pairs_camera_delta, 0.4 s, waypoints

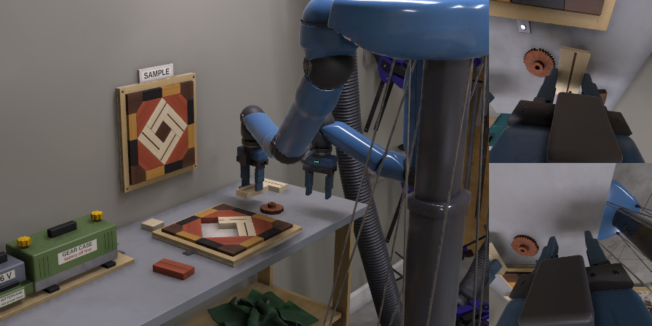R 230 92 2303, -2 95 31, 88 16 -44, 54. L 25 69 2378, 0 95 30, -72 -21 66, 49. Base. Camera 852, 0 -95 -30

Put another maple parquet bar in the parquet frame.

R: position x=+0 y=+0 z=+0 | L: position x=-48 y=+33 z=-141 rotation rx=-0.4 ry=+18.4 rz=+5.4 grip=-10 | base forward=+0 left=+0 turn_left=+0.0
